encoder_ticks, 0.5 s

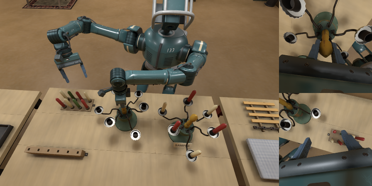R joints 134 67 -113 90 -63 85 -23, 485 -356 313, 30 31 -90, 72 -70 0, 85. L joints 110 -7 -94 54 -70 96 -1, 497 -80 244, 0 0 -100, -89 -46 0, 31. Torso joints 338. Base. Camera 781 125 846, -52 -20 -83, -38 93 1
3576,2814,760,3071,1327,3015,1789,85,3296,1971,973,2667,1252,3137,2036,31,338,0,0,2048

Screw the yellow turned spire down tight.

3576,2814,760,3071,1327,3015,1788,85,3265,1972,1029,2668,1192,3165,1267,24,338,0,0,2048
